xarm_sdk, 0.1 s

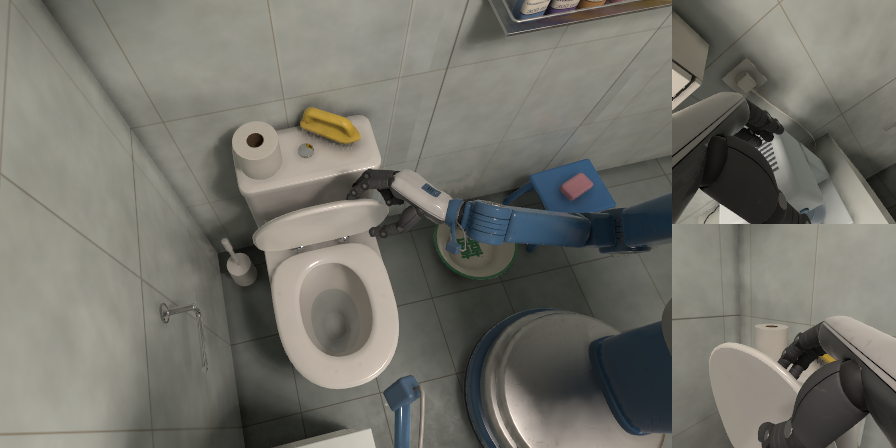R 600 -520 853, 72 -12 -69, 29 -84 45, 75, tips 21 19 177, 34 117 178, 9 114 178, -14 57 94, -31 56 85. L 833 -10 1251, 0 0 -100, -100 0 0, 136, tips 22 15 175, 30 -149 177, 6 -149 178, -18 -150 173, -40 -147 146. Camera 772 -90 1849, -9 -39 -92, -97 23 0
right.set_servo_cartesian([599.6, -519.7, 852.6, 146.6, -34.8, 39.9])
right.set_gripper_position(469)
right.move_thumb(21.3, 19.0, 176.8)
right.move_index(34.3, 116.6, 178.1)
right.move_middle(9.1, 114.3, 177.8)
right.move_ring(-14.1, 57.0, 93.8)
right.move_little(-30.5, 56.0, 84.8)
left.set_servo_cartesian([833.2, -10.2, 1251.4, 179.8, 0.2, -90.0])
left.set_gripper_position(850)
left.move_thumb(21.5, 15.5, 175.3)
left.move_index(29.9, -148.5, 177.0)
left.move_middle(5.7, -149.1, 177.9)
left.move_ring(-17.7, -149.9, 172.6)
left.move_little(-39.8, -147.1, 145.8)

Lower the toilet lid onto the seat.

right.set_servo_cartesian([602.6, -465.5, 830.6, 146.9, -34.9, 40.6])
right.set_gripper_position(460)
right.move_thumb(21.4, 19.3, 176.8)
right.move_index(33.7, 114.1, 178.1)
right.move_middle(9.1, 113.5, 177.8)
right.move_ring(-14.2, 57.7, 93.6)
right.move_little(-30.2, 56.0, 84.9)
left.set_servo_cartesian([833.4, -9.9, 1251.6, 180.0, 0.1, -90.0])
